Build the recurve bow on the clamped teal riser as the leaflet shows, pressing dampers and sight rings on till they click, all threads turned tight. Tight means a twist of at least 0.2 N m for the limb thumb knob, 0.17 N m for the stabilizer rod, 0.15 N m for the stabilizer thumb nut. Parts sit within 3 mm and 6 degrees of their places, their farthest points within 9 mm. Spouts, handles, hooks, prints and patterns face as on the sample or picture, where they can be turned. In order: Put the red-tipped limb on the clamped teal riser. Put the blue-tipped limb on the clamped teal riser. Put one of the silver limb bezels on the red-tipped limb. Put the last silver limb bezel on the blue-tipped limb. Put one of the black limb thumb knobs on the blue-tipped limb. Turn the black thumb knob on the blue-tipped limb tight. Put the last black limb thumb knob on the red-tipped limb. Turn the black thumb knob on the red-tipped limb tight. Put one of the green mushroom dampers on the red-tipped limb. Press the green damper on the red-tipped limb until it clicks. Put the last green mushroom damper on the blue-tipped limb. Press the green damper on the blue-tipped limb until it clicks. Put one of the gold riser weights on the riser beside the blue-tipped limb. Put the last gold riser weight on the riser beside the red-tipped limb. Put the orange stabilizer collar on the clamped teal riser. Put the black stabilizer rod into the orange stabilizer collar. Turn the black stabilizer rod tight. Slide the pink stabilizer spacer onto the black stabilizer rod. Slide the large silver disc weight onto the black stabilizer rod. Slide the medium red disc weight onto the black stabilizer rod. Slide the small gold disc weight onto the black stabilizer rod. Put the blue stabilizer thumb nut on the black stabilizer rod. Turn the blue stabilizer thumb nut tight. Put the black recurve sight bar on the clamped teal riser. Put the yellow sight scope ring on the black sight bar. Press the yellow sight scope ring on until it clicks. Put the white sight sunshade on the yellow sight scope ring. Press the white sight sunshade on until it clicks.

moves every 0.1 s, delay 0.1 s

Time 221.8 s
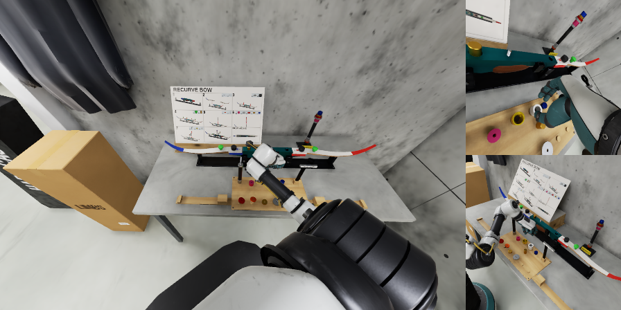C547 R550660371500600501576499565029t515525625i524569626m507569625r490541566l479539560e571622284 E466547

R518518464499506500500
R513518473499504500500
R507516485
R502512494
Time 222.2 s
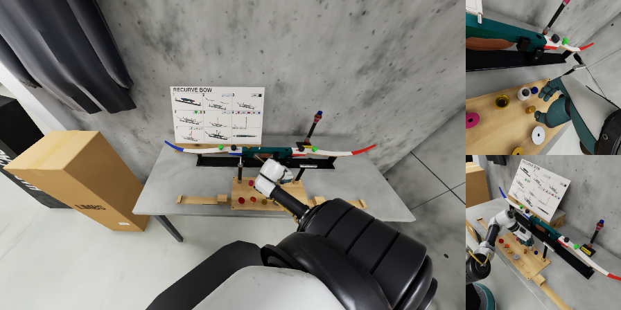C547 R556667360500600501580500560029t515525625i524569626m507569625r490541566l479539560e578620276 E466547

R499506499
hold
R499499501
hold
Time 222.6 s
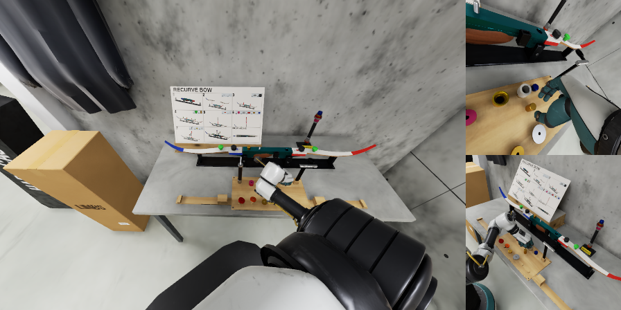C547 R556670359500600500580500560029t515525625i524569626m507569625r490541566l479539560e578621274 E466547

hold
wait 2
R498499501
hold
R498499501
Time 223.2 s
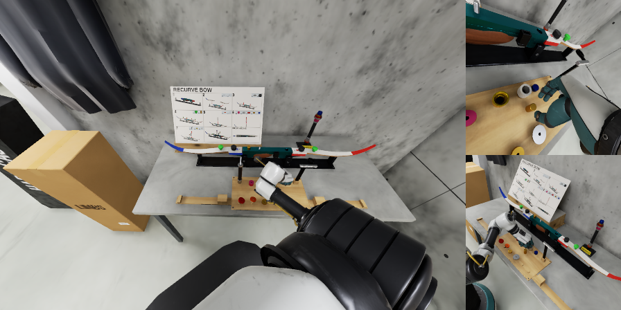C547 R556670359500600500580500560029t515525625i524569626m507569625r490541566l479539560e578621274 E466547

hold
hold
hold
R499502499
R498506500
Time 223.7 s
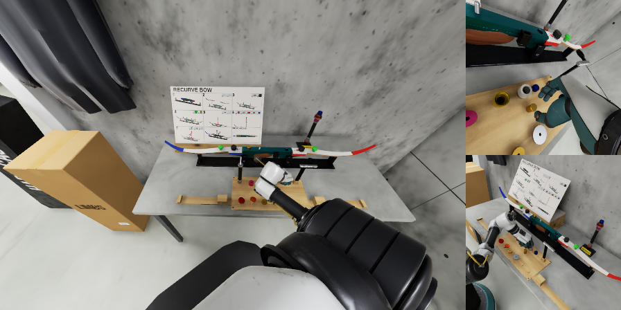C547 R556670360500600500580500560029t515525625i524569626m507569625r490541566l479539560e577621274 E466547

R498512500
R498516500500501500500
R499518500
R499516500500500500500
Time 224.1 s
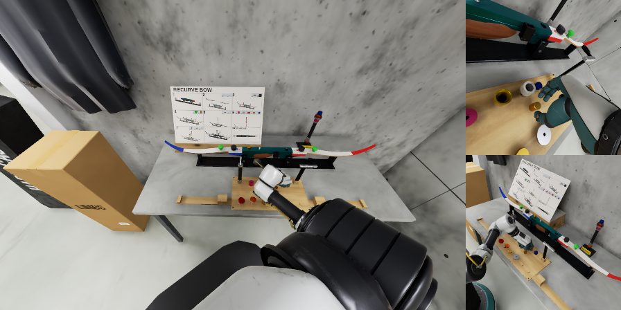C547 R555676360500600500580500560029t515525625i524569626m507569625r490541566l479539560e574623273 E466547

R499512500
R499508499
R499504500
hold
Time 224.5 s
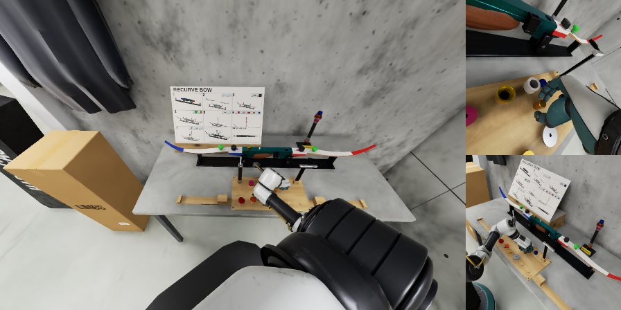C547 R556681360500600500580500560029t515525625i524569626m507569625r490541566l479539560e571625272 E466547

hold
Rt500506500i500494500m500494500
Rm500490500
Rt500506500i500494500m500495500
Rt500505500i500494500m500500499
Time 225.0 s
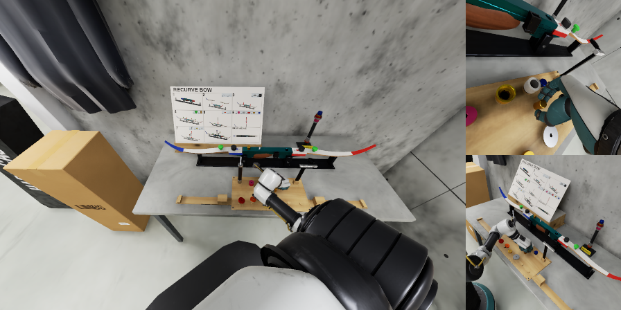C547 R556681360500600500580500560020t515529625i524564626m507564626r490541566l479539560e571625272 E466547

Rt500501499i500499499m500498499
Rt500504499i499498499m499494499r500500499l500500499
Rt501509497i499496498m499492498r500500497l501500497
Rt501508498i499497499m500495498
